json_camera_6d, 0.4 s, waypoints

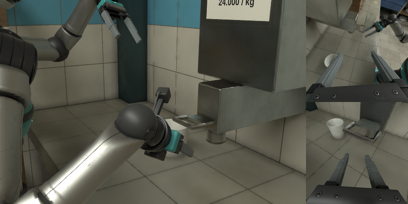R 58 109 746, 37 32 87, 87 20 -45, 45. L -76 -195 965, 44 80 -40, -65 -2 -76, 80. Camera 473, 1 -96 -28
{"right": {"position": [0.058, 0.109, 0.746], "rotation": [0.315, -0.927, 0.202, 0.872, 0.199, -0.448], "gripper": 0.045}, "left": {"position": [-0.076, -0.195, 0.965], "rotation": [0.619, -0.594, -0.514, -0.649, -0.019, -0.760], "gripper": 0.080}}

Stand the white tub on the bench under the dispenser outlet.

{"right": {"position": [0.043, 0.123, 0.909], "rotation": [0.315, -0.939, 0.135, 0.859, 0.222, -0.462], "gripper": 0.045}, "left": {"position": [-0.076, -0.195, 0.965], "rotation": [0.619, -0.594, -0.514, -0.650, -0.019, -0.760], "gripper": 0.080}}
